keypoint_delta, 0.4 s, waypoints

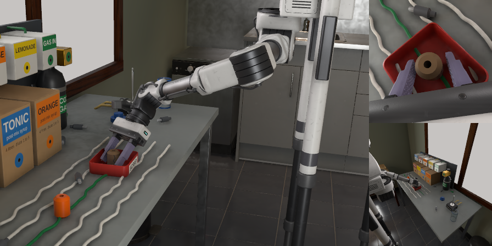R -182 520 1273, -45 72 -53, -76 0 65, 50. Base. Camera 547, 1 30 95, 100 -4 0

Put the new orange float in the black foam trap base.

R513458507 B500500500
